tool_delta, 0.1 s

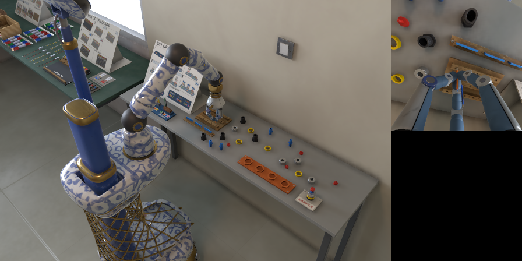R 52 1252 1528, 0 100 0, -57 0 82, 0, tips 0 -7 146, 7 4 146, -6 3 146. Base. Camera 2099, -3 66 75, 100 4 0

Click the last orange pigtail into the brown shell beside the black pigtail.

R500501465500500500500t500507496i490494494m510494494
